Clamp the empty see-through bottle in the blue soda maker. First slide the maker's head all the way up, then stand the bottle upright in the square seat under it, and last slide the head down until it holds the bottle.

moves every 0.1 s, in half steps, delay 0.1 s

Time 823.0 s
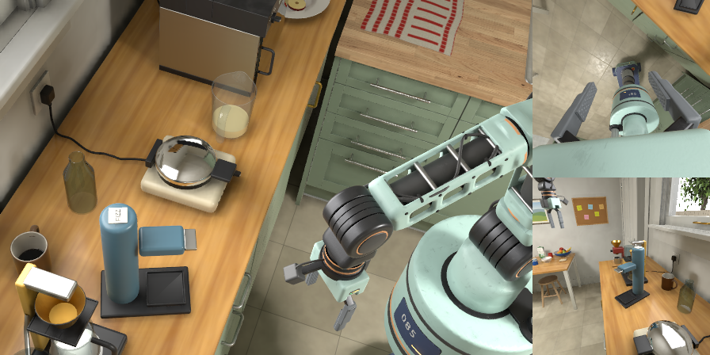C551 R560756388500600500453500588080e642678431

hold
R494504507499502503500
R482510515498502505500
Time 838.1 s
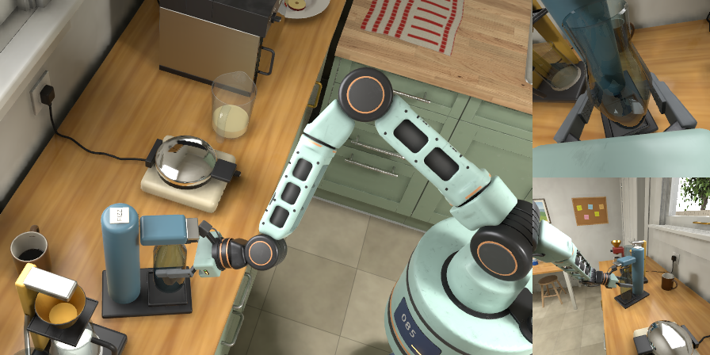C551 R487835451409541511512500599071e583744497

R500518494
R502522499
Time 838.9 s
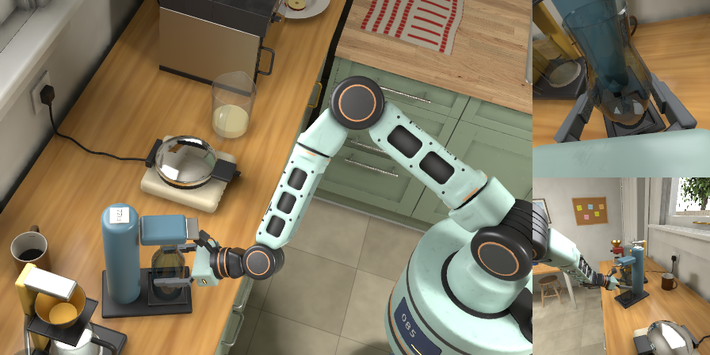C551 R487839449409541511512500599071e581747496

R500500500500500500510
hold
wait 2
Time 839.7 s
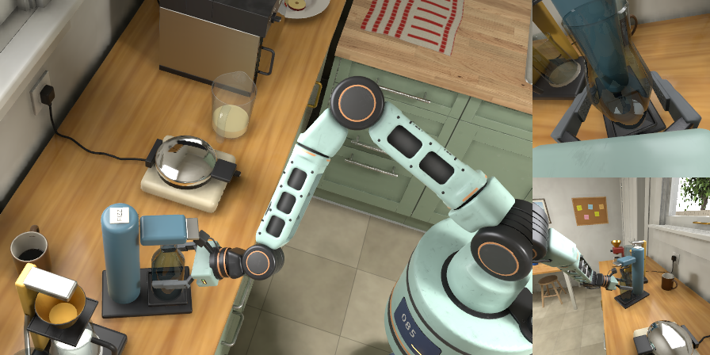C551 R487839449409541511512500599080e581747496

R545478495e518478514
R572468492e526466518
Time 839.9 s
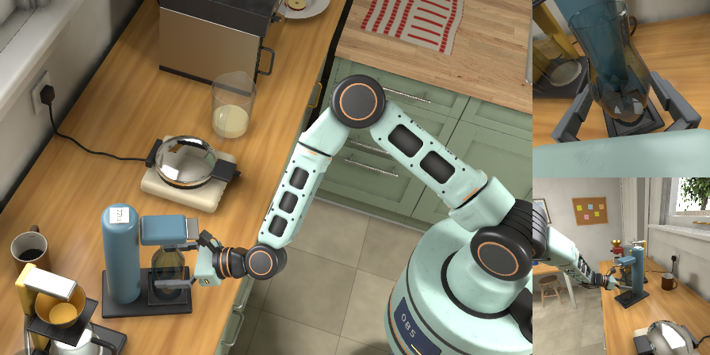C551 R490838449409541511512500599080e582745497

R587454492500500500460e534450517
R593442490499500498460e540434510
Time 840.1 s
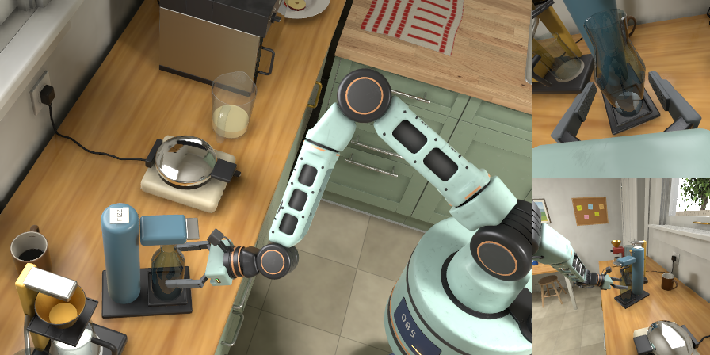C551 R498834448409541511512500599080e585741499

R579424493500500494460e552412501
R556406495499500487500e568384487
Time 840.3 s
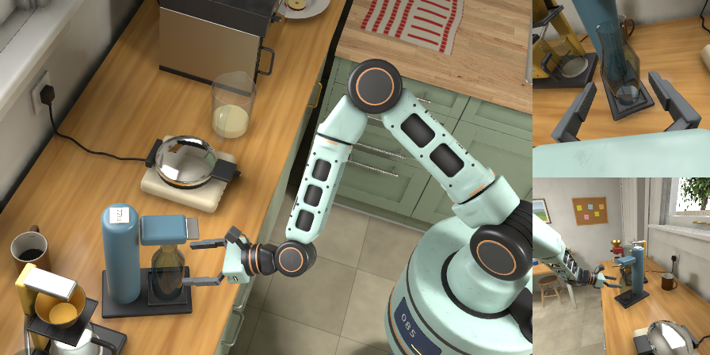C551 R506828447410542511512500599066e589734499

R532388500498500484460e583362470
R518380502498500479460e596354454
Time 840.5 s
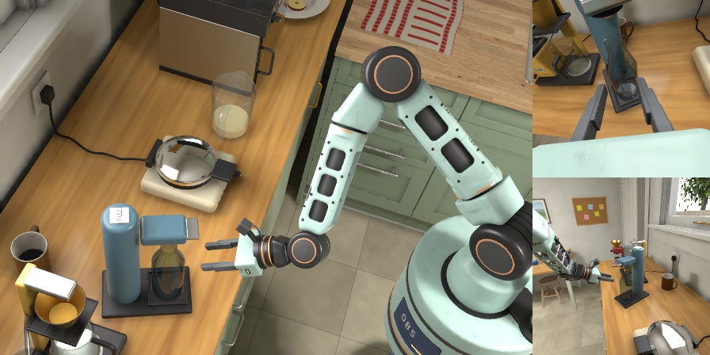C551 R510818447412547511512500599026e596722497

R501380504498500479500
R487390505497500482500
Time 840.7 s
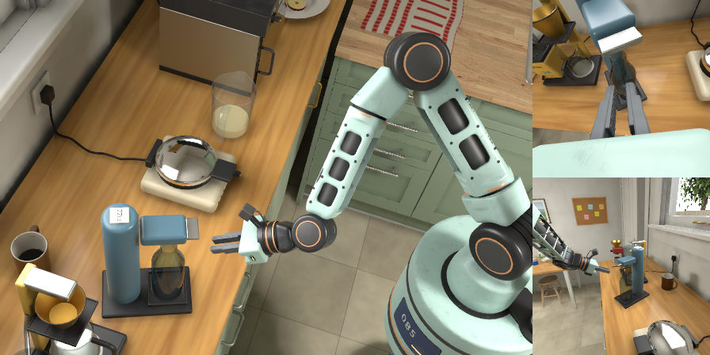C551 R511807447416553510512500599000e605709492

R460410507497500486500
R430438508498500490500e513466456
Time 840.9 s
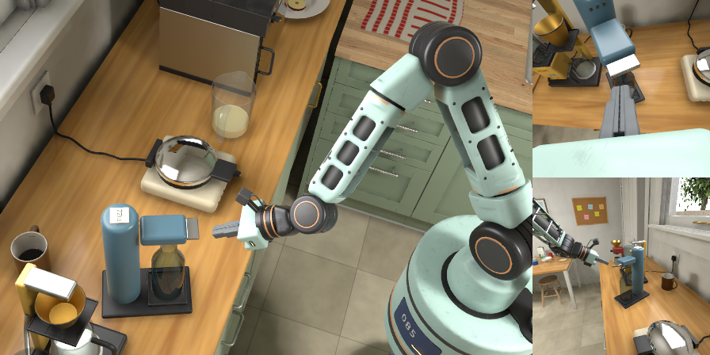C551 R508798448418557510512500599000e612700485

R411468509
R410490511
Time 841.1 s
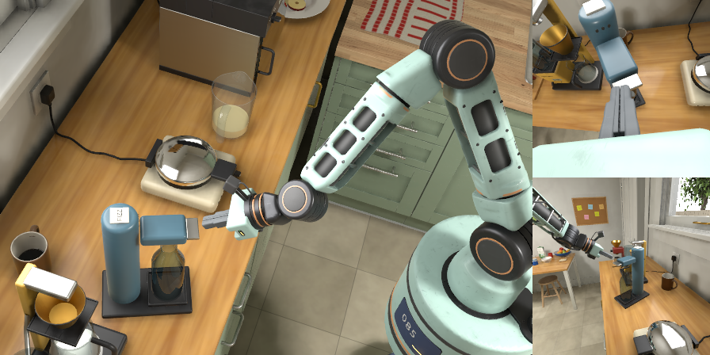C551 R500794449420559510512500599000e610700483

R432510507
R461528504
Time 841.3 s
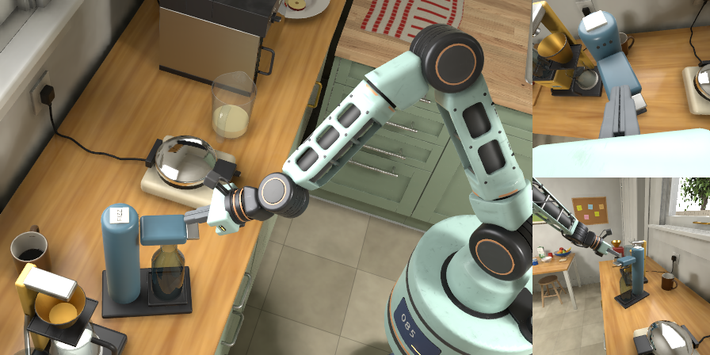C551 R493794450420559510512500599000e606702482

R484544502e466540524
R495548504
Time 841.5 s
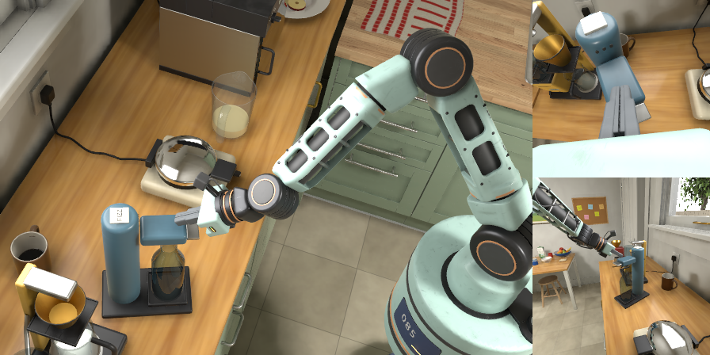C551 R490798450420559510512500599000e603705483

R501548502
R503550501
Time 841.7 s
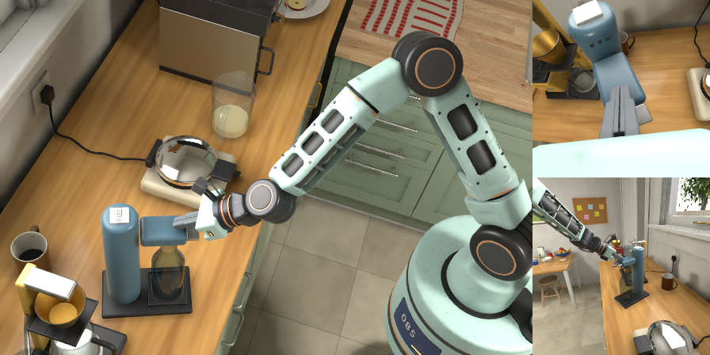C551 R490802450419558510512500599000e601709486

R503554501
R503550501e476536520
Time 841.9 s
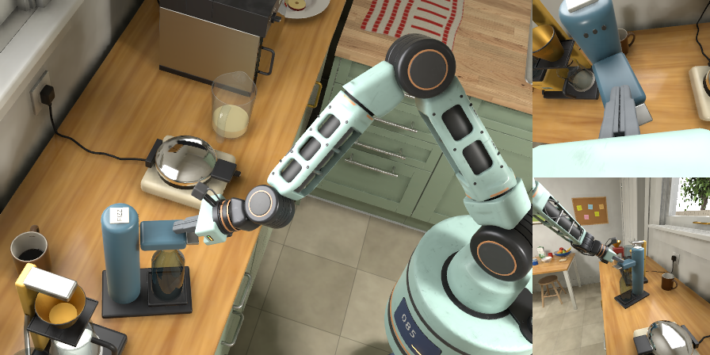C551 R490806450419558510512500599000e598712487

R503538501
R503524501
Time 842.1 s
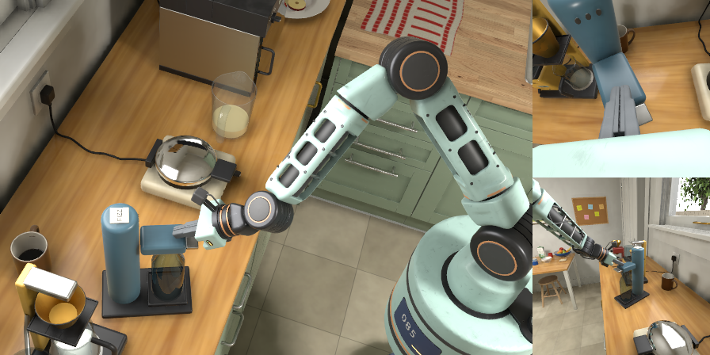C551 R490809450419558510512500599000e597714489

hold
hold
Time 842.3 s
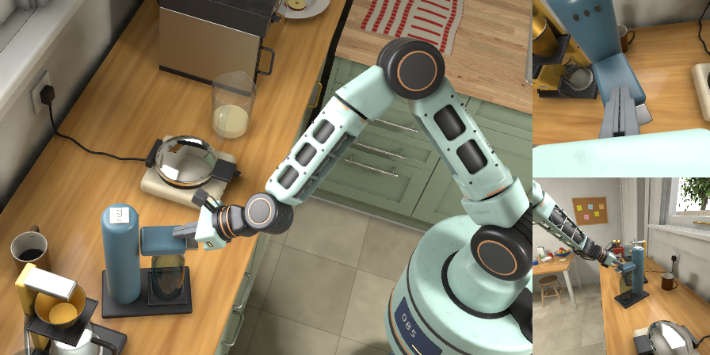C551 R490809450419557510512500599000e596715489

R504502500
R509484501499500496540
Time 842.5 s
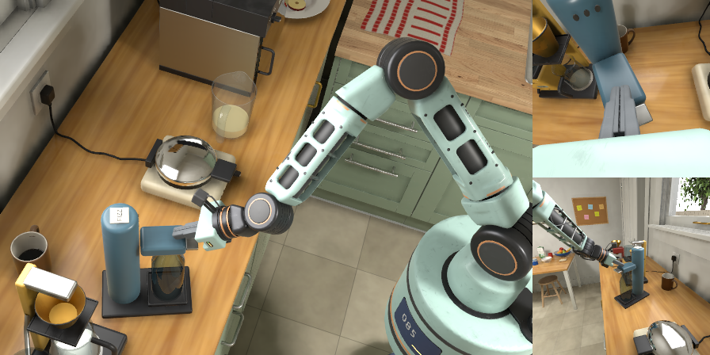C551 R490809450419558510512500599000e597714489

R523458498499500498540
R539434496500500500540e555440481
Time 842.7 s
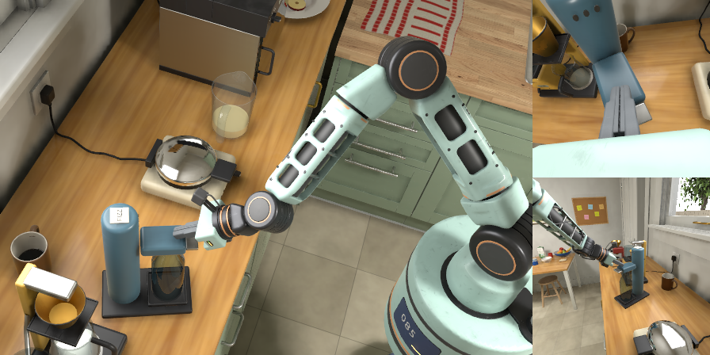C551 R491807450419558510512500599000e599711487

R568432493500500500540e572430481
R589440491499500498540e583428481
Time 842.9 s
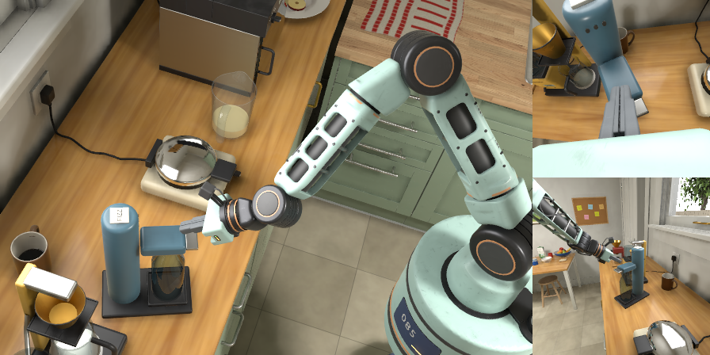C551 R497800449419558510512500599013e605705486

R601450491500500500540
R599456490500500500540
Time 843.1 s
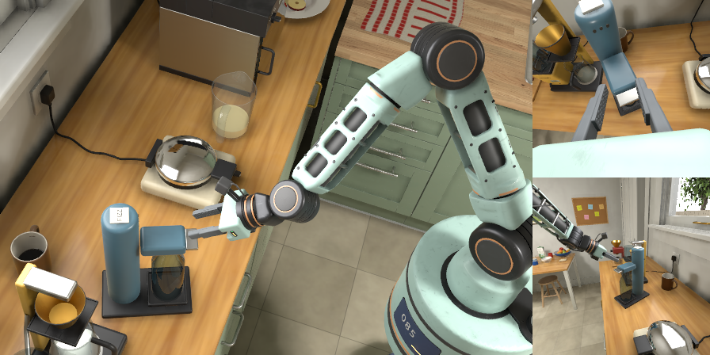C551 R506795448419559509512500599040e613698484

R580468490502500499540
R555476494
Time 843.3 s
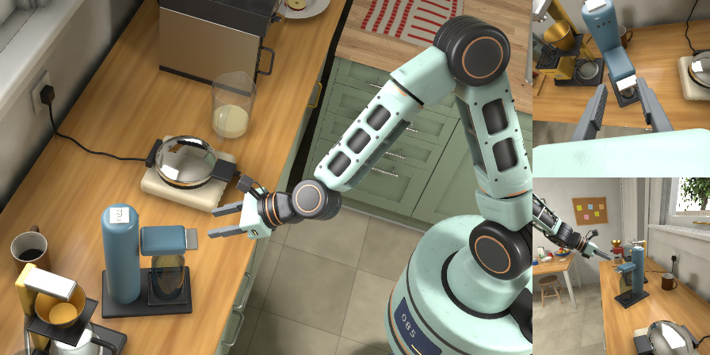C551 R514792447419558510512500599058e621693480

R529488497
hold
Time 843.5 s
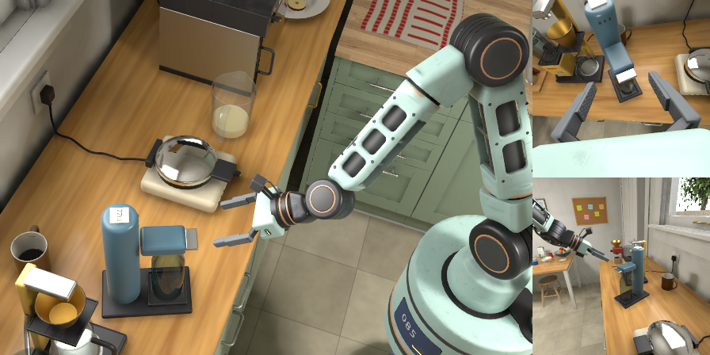C551 R518790447420559510512500599080e624690478

R503500501
hold
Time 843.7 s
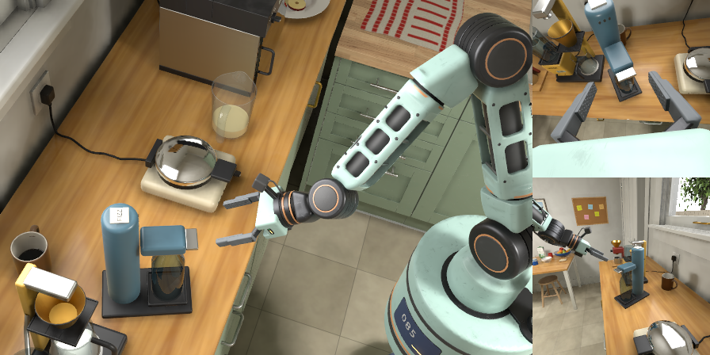C551 R518790447420559510512500599080e624690478

hold
hold
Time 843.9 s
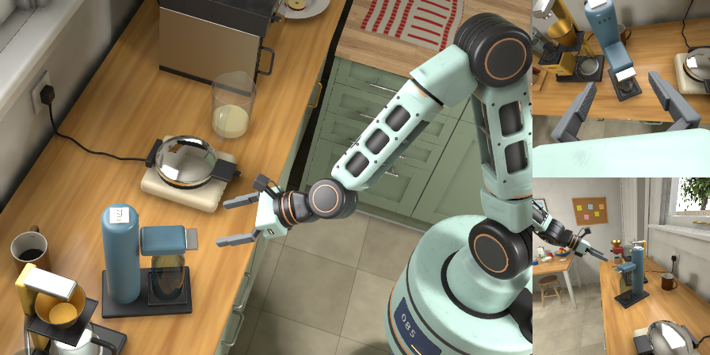C551 R518790447420559510512500599080e624690478

hold
hold
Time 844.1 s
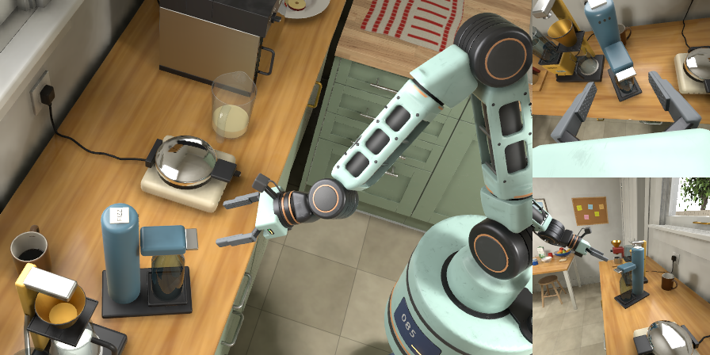C551 R518790447420559510512500599080e624690478

hold
hold
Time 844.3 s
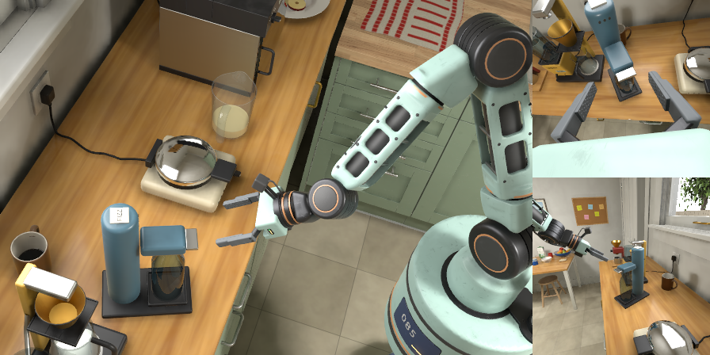C551 R518790447420559510512500599080e624690478

hold
hold
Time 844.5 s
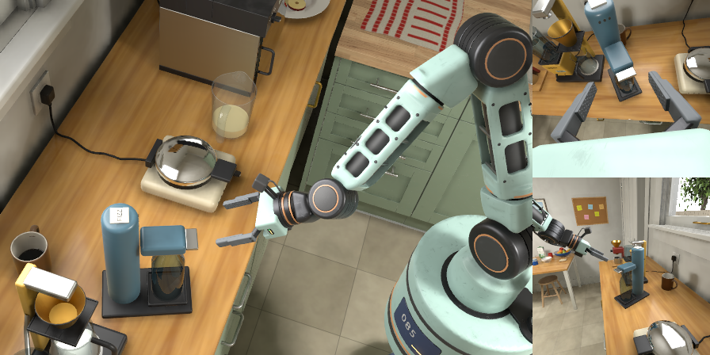C551 R518790447420559510512500599080e624690478

done
